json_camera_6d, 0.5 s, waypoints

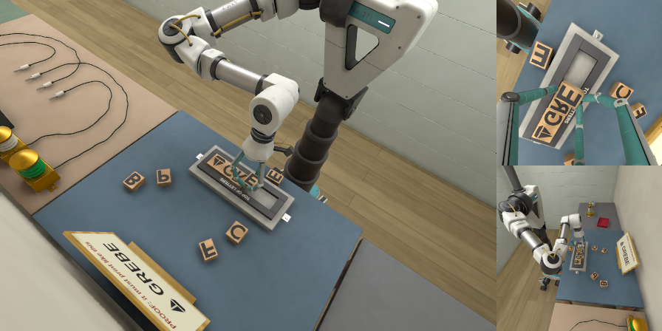R -3 56 818, -18 64 75, -57 55 -61, 39, tips 0 -54 199, 10 6 199, -10 6 199. Base. Camera 779, 11 -57 -81
{"arm": {"position": [-0.003, 0.056, 0.818], "rotation": [0.799, 0.539, -0.268, -0.574, 0.548, -0.608], "gripper": 0.039, "thumb": [0.000, -0.054, 0.199], "index": [0.010, 0.006, 0.199], "middle": [-0.010, 0.006, 0.199]}, "base": [0.000, 0.000, 0.000]}

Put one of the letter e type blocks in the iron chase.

{"arm": {"position": [-0.005, 0.066, 0.834], "rotation": [0.796, 0.541, -0.271, -0.578, 0.546, -0.607], "gripper": 0.024, "thumb": [0.000, -0.043, 0.199], "index": [0.007, -0.001, 0.197], "middle": [-0.007, -0.001, 0.197]}, "base": [0.000, 0.000, 0.000]}
